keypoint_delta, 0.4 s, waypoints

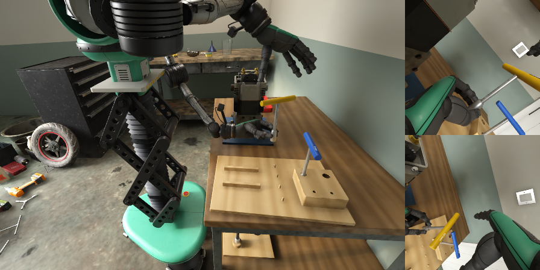R 219 150 558, 12 90 -43, 94 3 33, 96, tips 16 -22 119, 23 116 120, 4 135 117, -15 130 111, -34 116 93. L 228 358 590, 61 -3 -79, -79 6 -61, 13, tips 15 -31 125, 21 -59 126, 4 -58 125, -9 -41 57, -21 -41 52. Base. Camera 1242, -3 51 86, 100 6 0

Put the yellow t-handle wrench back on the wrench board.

R503531523499503505499503505t500500500i500501500r500499501l500499501 L500500500509499507490500492t502478493i499510497m501510495r500500500l501501500 B500500500
